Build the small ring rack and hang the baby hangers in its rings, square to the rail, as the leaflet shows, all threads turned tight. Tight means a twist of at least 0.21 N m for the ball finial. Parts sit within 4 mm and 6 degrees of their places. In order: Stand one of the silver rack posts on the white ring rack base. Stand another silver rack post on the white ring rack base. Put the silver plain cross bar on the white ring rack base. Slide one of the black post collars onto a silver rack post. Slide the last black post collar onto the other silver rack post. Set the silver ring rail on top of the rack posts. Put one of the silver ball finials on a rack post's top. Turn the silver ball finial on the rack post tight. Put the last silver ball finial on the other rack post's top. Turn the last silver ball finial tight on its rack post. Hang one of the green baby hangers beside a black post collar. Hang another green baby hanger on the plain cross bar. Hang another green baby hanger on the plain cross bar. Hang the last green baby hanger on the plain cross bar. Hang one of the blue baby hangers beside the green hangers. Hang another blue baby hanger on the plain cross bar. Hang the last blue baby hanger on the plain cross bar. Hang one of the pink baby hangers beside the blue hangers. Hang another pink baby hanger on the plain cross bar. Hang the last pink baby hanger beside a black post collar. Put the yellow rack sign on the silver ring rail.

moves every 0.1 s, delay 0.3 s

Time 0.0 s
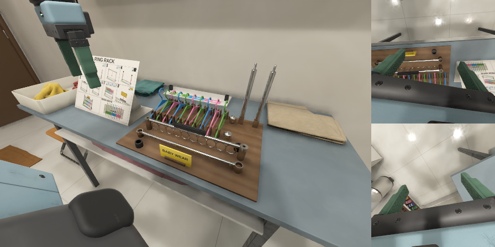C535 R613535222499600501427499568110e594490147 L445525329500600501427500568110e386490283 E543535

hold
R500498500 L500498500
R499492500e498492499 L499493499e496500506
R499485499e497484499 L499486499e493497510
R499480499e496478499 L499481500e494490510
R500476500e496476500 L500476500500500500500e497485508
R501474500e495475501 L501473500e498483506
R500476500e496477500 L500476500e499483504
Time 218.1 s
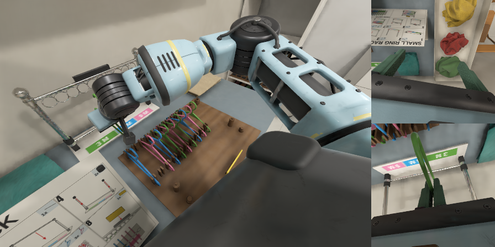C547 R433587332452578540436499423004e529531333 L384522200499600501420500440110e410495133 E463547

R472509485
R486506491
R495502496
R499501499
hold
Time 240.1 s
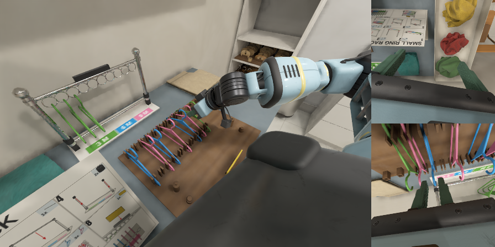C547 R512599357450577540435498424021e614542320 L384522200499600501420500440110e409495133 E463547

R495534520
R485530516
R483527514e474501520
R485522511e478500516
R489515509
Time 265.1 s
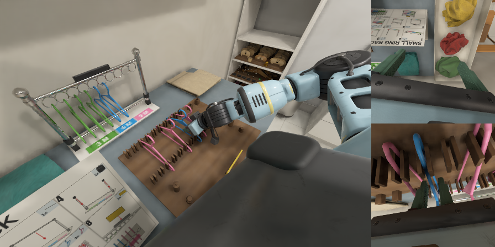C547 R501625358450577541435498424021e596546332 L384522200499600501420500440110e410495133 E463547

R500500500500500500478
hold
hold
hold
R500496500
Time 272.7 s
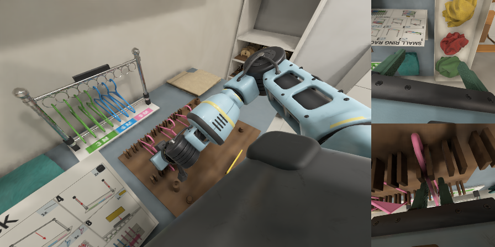C547 R472626324451577540436499424021e555546340 L384522200499600501420500440110e410495133 E463547

R500500500
hold
R500496500
R500489500
R500478500
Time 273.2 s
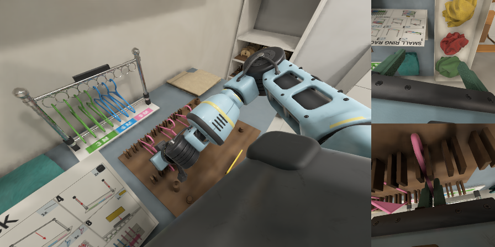C547 R472626324451577541435499424005e555546339 L384522200499600501420500440110e410495133 E463547

R500467500500499500500
R500459504e510469499
R499454511
R498453523
R496457535
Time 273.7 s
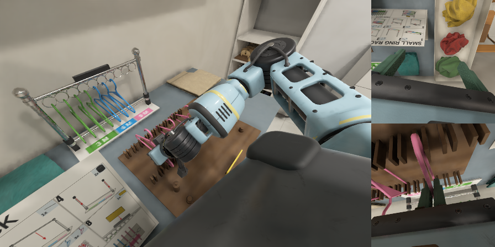C547 R472610325450577540436499423004e559537340 L384522200499600501420500440110e410495133 E463547

R493461546e518475494
R491466551e511478494
R486475553
R479487554501500500500
R474500549
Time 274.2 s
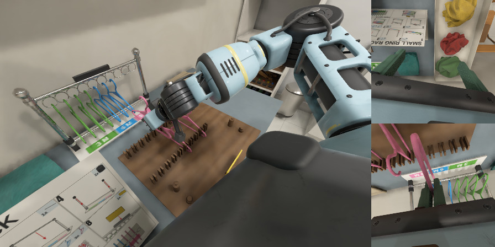C547 R469590344450577540436498423004e568523337 L384522200499600501420500440110e410495133 E463547

R472513542e470508503
R475518531
R483516519
R492510509
R497504503
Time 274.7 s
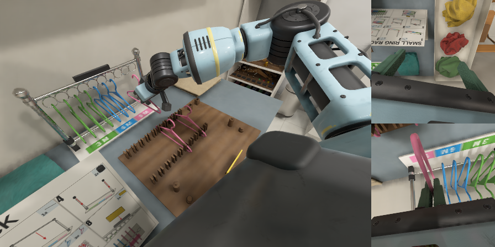C547 R456591368450577540436498423004e557525338 L384522200499600501420500440110e410495132 E463547

hold
hold
R500501500500500499500
hold
hold
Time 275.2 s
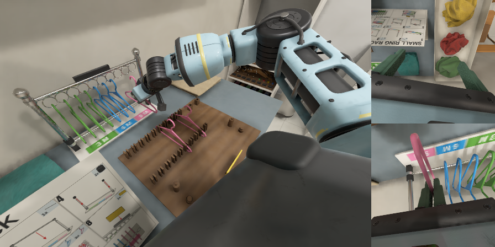C547 R454593370450577540436499423004e554527338 L384522200499600501420500440110e410495133 E463547

R496503504
R490506509
R480509516
R472508522e468511497
R471506523e466510495
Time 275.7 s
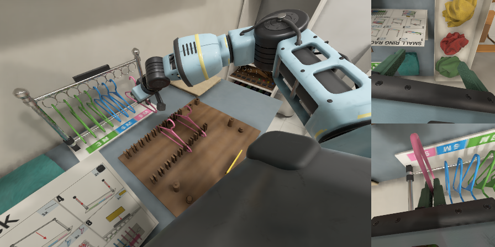C547 R452595372451577540436499423004e551528338 L384522200499600501420500440110e410495133 E463547

R474502521
R478501518
R482503515
R486506512
R489508510
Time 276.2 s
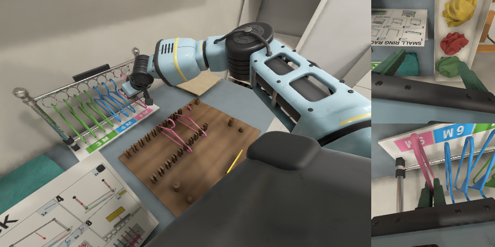C547 R438597383451577540436499423004e535534336 L384522200499600501420500440110e410495133 E463547

R493509506
R496510503
hold
R500502500
hold
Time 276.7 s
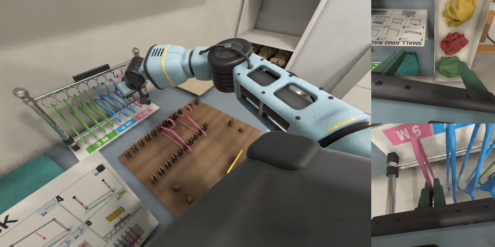C547 R433602388450577540436499423004e528540333 L384522200499600501420500440110e410495133 E463547

hold
R500502500499500500517
hold
hold
hold
R501499499
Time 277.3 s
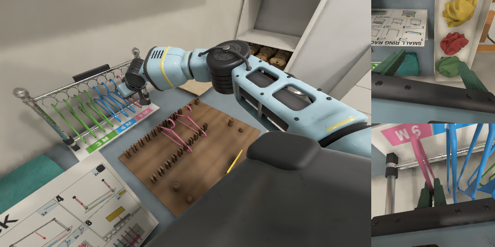C547 R433602388450577540436498423020e528541333 L384522200499600501420500440110e410495133 E463547

R504494497
R508487494
R514477489501500500500e520476506
R520470484e527468506
R525468478
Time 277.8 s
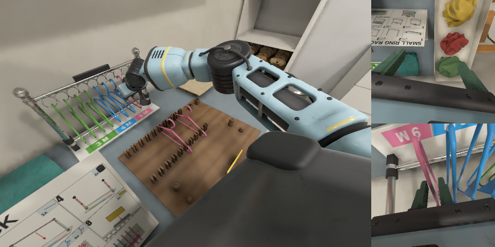C547 R434601387450577540436498423021e531538334 L384522200499600501420500440110e410495133 E463547

R529473471
R533483462
R537495454e540483501
R536504449e536489500
R534510446499500500500e530497500
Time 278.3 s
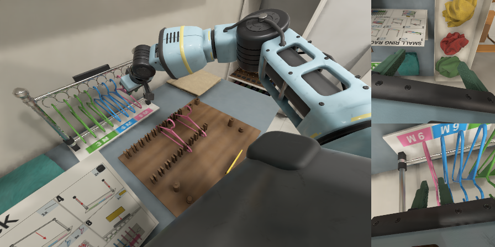C547 R448585373450576541436499423021e549524337 L384522200499600501420500440110e410495133 E463547

R532515446e526504501
R532519449e520508501
R536524454e521512501
R541529462499500500500e527517501
R547531477
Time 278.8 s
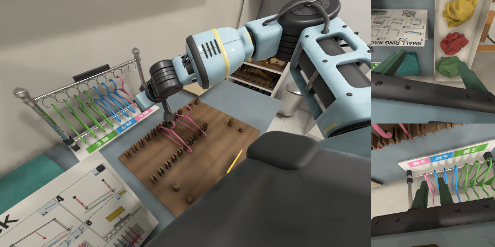C547 R465590348450576541436499423021e565523337 L384522200499600501420500440110e410495133 E463547

R550532491499501500500e549533494 Le499500500
R546532503e551535490
R537531511e545532487
R518528514
R500526514
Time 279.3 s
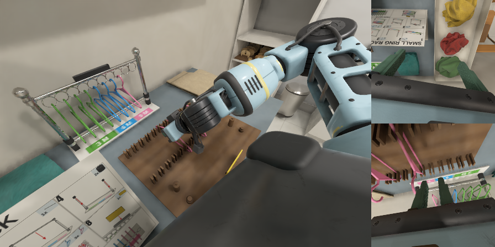C547 R489605334450577540435498424021e587537335 L384522200499600501420500440110e409495133 E463547

R488526513
R485526513
R487520511
R490514508
R494507504
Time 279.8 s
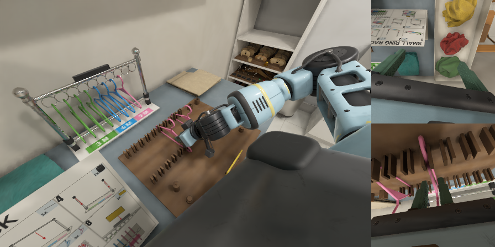C547 R492621342451577540435498424021e587545335 L384522200499600501420500440110e410495133 E463547

hold
hold
hold
R500500500500500500478
hold
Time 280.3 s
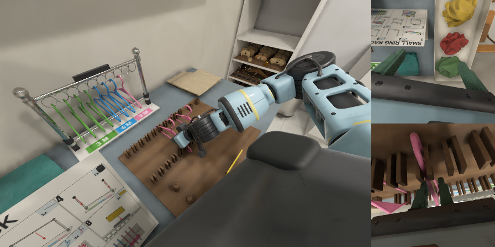C547 R489625345450577540435498424021e584547336 L384522200499600501420500440110e410495133 E463547

hold
hold
R500496500
R500489500
R500478500e505486499
